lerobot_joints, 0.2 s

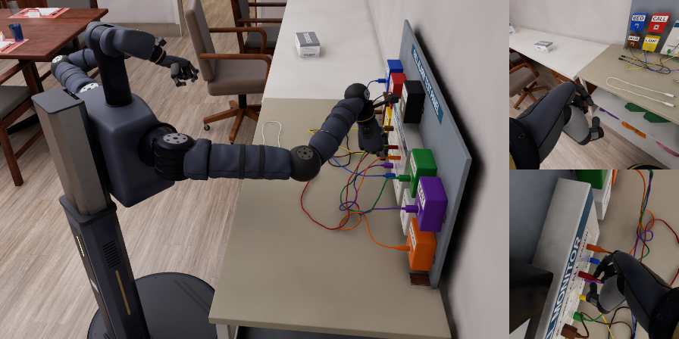R joints 81 45 -65 64 -126 94 -9, 699 -450 142, 75 -2 -66, -58 -50 -64, 3, tips 18 34 106, 18 61 107, 6 43 71, -10 41 62, -22 39 56. L joints 106 88 -86 132 90 -60 63, 437 250 225, 4 -50 -87, -100 -7 0, 13, tips 17 -27 107, 17 -67 107, 6 -43 74, -10 -40 66, -21 -39 59. Torso joints 594. Base. Camera -423 -1126 941, 53 63 -57, 75 -66 -4
{"right_j1.pos": 80.7, "right_j2.pos": 45.2, "right_j3.pos": -64.5, "right_j4.pos": 64.5, "right_j5.pos": -126.1, "right_j6.pos": 94.1, "right_j7.pos": -9.1, "right_grip.pos": 3, "right_thumb_x.pos": 17.7, "right_thumb_y.pos": 34.1, "right_thumb_z.pos": 106.2, "right_index_x.pos": 18.2, "right_index_y.pos": 61.1, "right_index_z.pos": 106.9, "right_middle_x.pos": 6.1, "right_middle_y.pos": 43.3, "right_middle_z.pos": 70.5, "right_ring_x.pos": -10.4, "right_ring_y.pos": 40.8, "right_ring_z.pos": 61.8, "right_little_x.pos": -21.5, "right_little_y.pos": 39.3, "right_little_z.pos": 55.8, "left_j1.pos": 106.3, "left_j2.pos": 87.6, "left_j3.pos": -86.4, "left_j4.pos": 131.7, "left_j5.pos": 90.2, "left_j6.pos": -60.0, "left_j7.pos": 62.5, "left_grip.pos": 14, "left_thumb_x.pos": 17.0, "left_thumb_y.pos": -26.8, "left_thumb_z.pos": 106.6, "left_index_x.pos": 17.4, "left_index_y.pos": -67.2, "left_index_z.pos": 107.4, "left_middle_x.pos": 5.7, "left_middle_y.pos": -43.0, "left_middle_z.pos": 73.7, "left_ring_x.pos": -9.6, "left_ring_y.pos": -39.9, "left_ring_z.pos": 65.6, "left_little_x.pos": -20.9, "left_little_y.pos": -38.8, "left_little_z.pos": 59.4, "t1.pos": 594.1, "forward.pos": 0.0, "left.pos": 0.0, "turn_left.pos": 0.0}

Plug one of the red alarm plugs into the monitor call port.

{"right_j1.pos": 80.8, "right_j2.pos": 45.0, "right_j3.pos": -64.6, "right_j4.pos": 64.2, "right_j5.pos": -126.1, "right_j6.pos": 94.0, "right_j7.pos": -9.3, "right_grip.pos": 13, "right_thumb_x.pos": 17.7, "right_thumb_y.pos": 28.1, "right_thumb_z.pos": 106.2, "right_index_x.pos": 17.3, "right_index_y.pos": 67.0, "right_index_z.pos": 107.3, "right_middle_x.pos": 5.8, "right_middle_y.pos": 42.9, "right_middle_z.pos": 73.7, "right_ring_x.pos": -10.4, "right_ring_y.pos": 40.8, "right_ring_z.pos": 63.3, "right_little_x.pos": -21.1, "right_little_y.pos": 39.5, "right_little_z.pos": 56.7, "left_j1.pos": 106.3, "left_j2.pos": 87.7, "left_j3.pos": -86.3, "left_j4.pos": 131.7, "left_j5.pos": 90.3, "left_j6.pos": -60.0, "left_j7.pos": 62.3, "left_grip.pos": 14, "left_thumb_x.pos": 16.8, "left_thumb_y.pos": -26.7, "left_thumb_z.pos": 106.6, "left_index_x.pos": 17.4, "left_index_y.pos": -67.3, "left_index_z.pos": 107.5, "left_middle_x.pos": 5.7, "left_middle_y.pos": -43.1, "left_middle_z.pos": 73.8, "left_ring_x.pos": -9.7, "left_ring_y.pos": -39.8, "left_ring_z.pos": 65.6, "left_little_x.pos": -21.3, "left_little_y.pos": -38.1, "left_little_z.pos": 58.7, "t1.pos": 594.0, "forward.pos": -0.1, "left.pos": 0.0, "turn_left.pos": 0.0}
